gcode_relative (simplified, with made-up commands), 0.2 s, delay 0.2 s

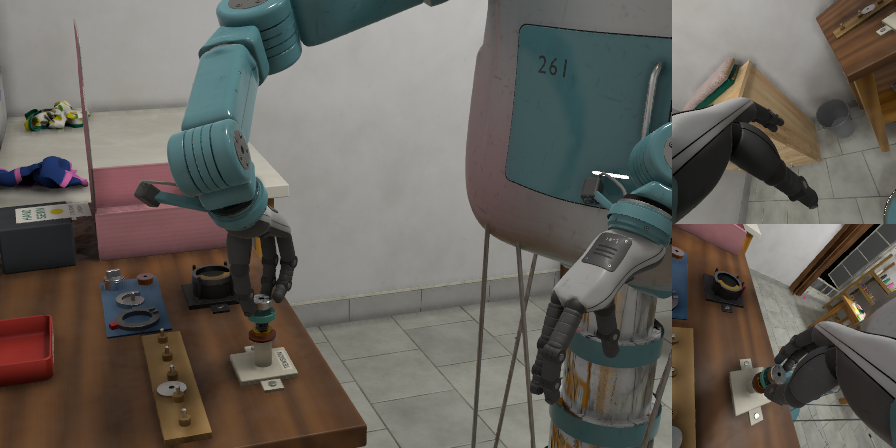R 414 -226 897, 0 0 -100, -94 -33 0, 32, tips 15 23 124, 24 70 126, 6 70 125. L 280 120 899, 0 0 -100, -100 0 0, 96, tips 15 12 123, 21 -106 124, 4 -106 125. Camera 952 517 1306, -63 -71 -33, -75 66 0

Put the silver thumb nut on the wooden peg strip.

T1 G91 G1 X-0.7 Y-0.2 Z-0.2 A-0.1 B0.0 C-25.6 S32.3
